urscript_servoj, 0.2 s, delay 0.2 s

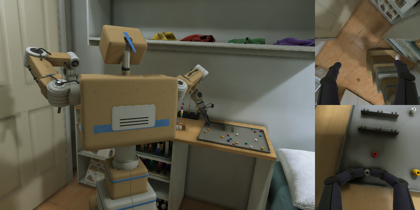R joints -54 124 7 74 -64 13 -41, 257 -703 7, -30 -37 -88, -77 63 0, 11, tips 0 -15 131, 0 13 131. L joints 122 26 -105 98 -84 25 -110, 409 216 137, 0 0 -100, 0 -100 0, 126, tips 0 75 146, 0 -74 147. Torso joints 388. Base. Camera -936 276 521, 88 -41 -25, -41 -91 5
servoj([-0.9392, 2.1697, 0.1273, 1.2847, -1.1235, 0.2352, -0.7182]) # right
rq_move(233) # right
set_thumb([0.000, -0.015, 0.131]) # right
set_index([0.000, 0.013, 0.131]) # right
servoj([2.1258, 0.4467, -1.8405, 1.7081, -1.4642, 0.4314, -1.9172]) # left
rq_move(0) # left
set_thumb([0.000, 0.075, 0.146]) # left
set_index([0.000, -0.074, 0.147]) # left
set_torso([0.388])
set_base([0.000, 0.000, 0.0000])

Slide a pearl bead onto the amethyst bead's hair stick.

rq_move(255) # right
set_thumb([0.000, -0.009, 0.127]) # right
set_index([0.000, 0.005, 0.126]) # right
